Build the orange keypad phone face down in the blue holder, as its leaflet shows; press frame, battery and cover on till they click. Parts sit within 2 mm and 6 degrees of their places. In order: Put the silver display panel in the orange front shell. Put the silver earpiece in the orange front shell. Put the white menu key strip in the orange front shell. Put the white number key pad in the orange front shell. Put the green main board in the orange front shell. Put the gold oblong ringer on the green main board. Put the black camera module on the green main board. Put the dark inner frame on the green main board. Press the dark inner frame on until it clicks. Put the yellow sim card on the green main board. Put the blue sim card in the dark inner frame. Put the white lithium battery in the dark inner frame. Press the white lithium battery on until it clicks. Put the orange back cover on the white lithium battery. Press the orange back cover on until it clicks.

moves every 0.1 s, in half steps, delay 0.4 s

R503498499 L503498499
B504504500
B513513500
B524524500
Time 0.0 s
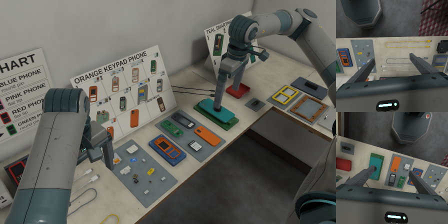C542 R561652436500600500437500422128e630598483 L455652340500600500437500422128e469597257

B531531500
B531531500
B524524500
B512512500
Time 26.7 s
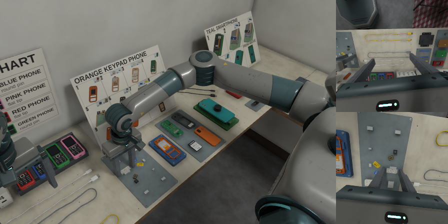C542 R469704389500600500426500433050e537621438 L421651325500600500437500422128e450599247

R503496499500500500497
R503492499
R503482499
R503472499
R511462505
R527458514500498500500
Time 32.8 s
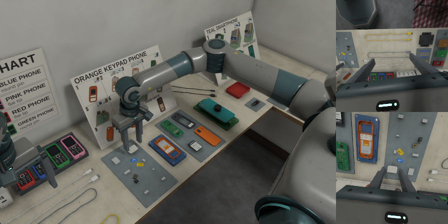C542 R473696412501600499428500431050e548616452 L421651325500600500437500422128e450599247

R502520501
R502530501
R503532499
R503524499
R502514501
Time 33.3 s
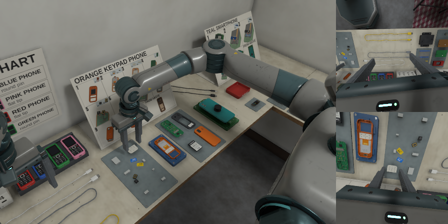C542 R473696412500600500428500431050e548617452 L421651325500600500437500422128e450599247

R502506501
hold
hold
hold
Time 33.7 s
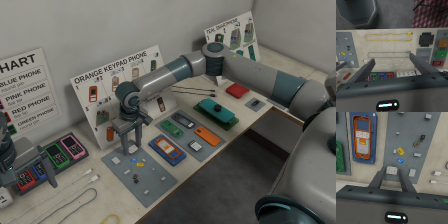C542 R473702412500600500428500431050e548620451 L421651326500600500437500422128e450599247

R503498499500500500487
hold
hold
hold
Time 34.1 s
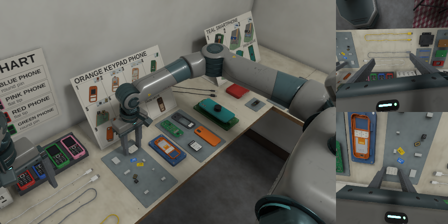C542 R473703412500600500428500431050e548620451 L421651325500600500437500422128e450599247

R504496502500500500497
R504488502
R506478501
R521466498
R546460494e524470524 Le497502505
R582464490
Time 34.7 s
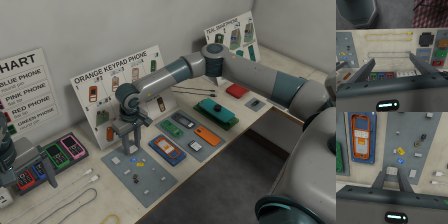C542 R473703412500600500428500431039e548620451 L421651325500600500437500422128e450599247

R610472487
R631482486
R639490484
R637496483
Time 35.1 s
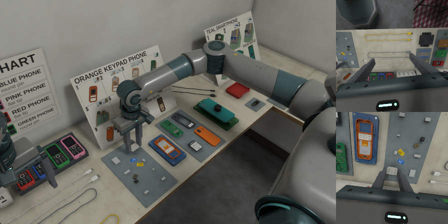C542 R475698412500600500428500431039e549618453 L421651325500600500437500422128e450599247

R628500483
R604504486
R577508490e537502524
R547508495e520498513
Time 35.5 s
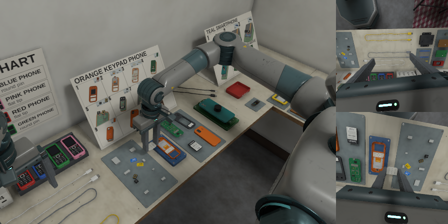C542 R494695410499600500428499431039e560614462 L421651326500600500437500422128e450599247

Re507500504
hold
hold
hold
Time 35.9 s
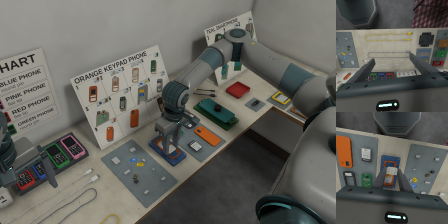C542 R512695408499600500428499431039e570613468 L421651325500600500437500422128e450599247

R503498499
R503502499
R503506499
R503512499
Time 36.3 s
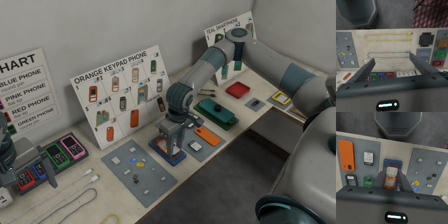C542 R514696407500600500428500431039e571613469 L421652325500600500437500422128e450599247

R503514499
R503512499
R502510501
hold
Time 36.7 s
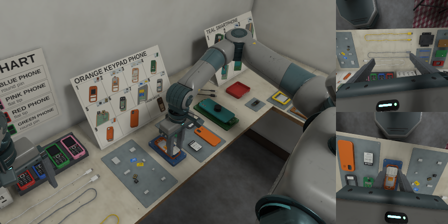C542 R514697407500600500428500431039e571614469 L421651325500600500437500422128e450599247

hold
R503500499
hold
hold
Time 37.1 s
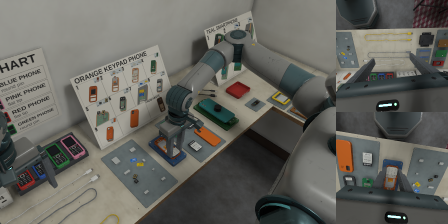C542 R514699407500600500428500431039e570615469 L421651326500600500437500422128e450599247

R503498499500500500503
hold
hold
hold
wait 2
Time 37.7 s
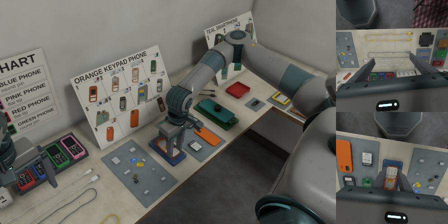C542 R514699407500600500428500431041e570615469 L421651325500600500437500422128e450599247

R502490501
R504482502500502500500
R503478511500512500500
R502480521500528500500
R500486538500548500500
R499490554500564500540
R499492563500574500540
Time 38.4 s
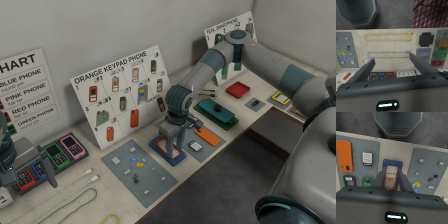C542 R514698407500600500428500431042e570615469 L421651326500600500437500422128e450599247

R500492565500578500540
R499494567502580501539e535494516
R499494567502578501500 Le498502504
R499496567502578501500
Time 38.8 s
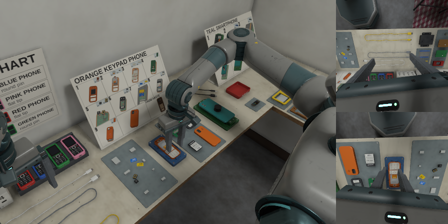C542 R514696412500600500414500448051e574614471 L421651325500600500437500422128e450599247

R500496565500578500500
R500500565500580500500
R499500567500580500500
R498502564500580500500
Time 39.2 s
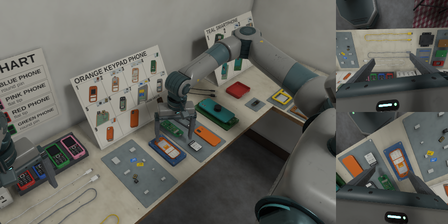C542 R513695423500600500400500490120e580613474 L421652325500600500437500422128e450600247

R498504560502576501500
R500506547502564501500
R501506537502550501500
R502504521500530500500
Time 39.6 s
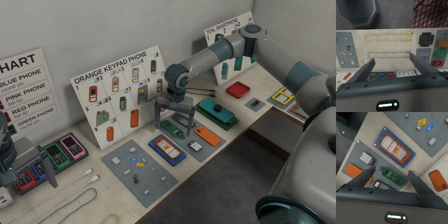C542 R513695434500600500406501534120e585612476 L421651326500600500437500422128e450599247

hold
hold
hold
hold
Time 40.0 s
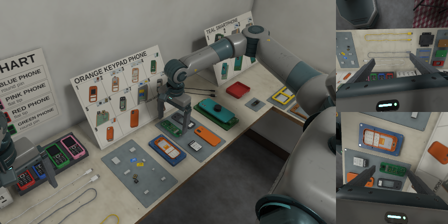C542 R512696442500600500426500567120e589614477 L421651326500600500437500422128e450600247

R503510499
R503520499
R503532499
R503534499
R503526499
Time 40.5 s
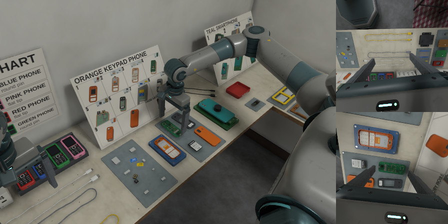C542 R512696444500600500430501572120e589614478 L421651326500600500437500422128e450600247

R503516499
R501506498501502503500
hold
hold
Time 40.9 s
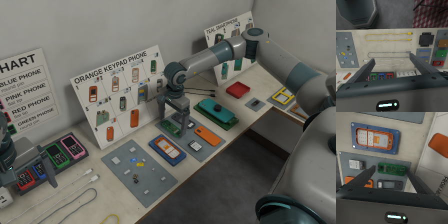C542 R512701443501600500430501572120e589616477 L421651326500600500437500422128e450600247

R502498501500500500500
hold
hold
hold
